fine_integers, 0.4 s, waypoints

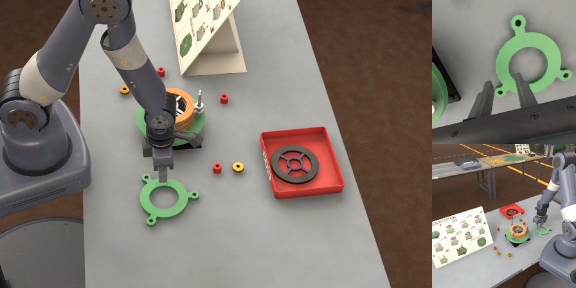R 325 -133 858, 0 -1 -100, -30 -95 0, 35. Base. Camera -95 -1137 2277, 31 56 -77, 90 -44 5
32493,-13269,85801,30989,-4814,73,3540,0,0,0

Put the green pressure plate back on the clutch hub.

32592,-13275,81299,30993,-4672,82,3540,-19,10,0
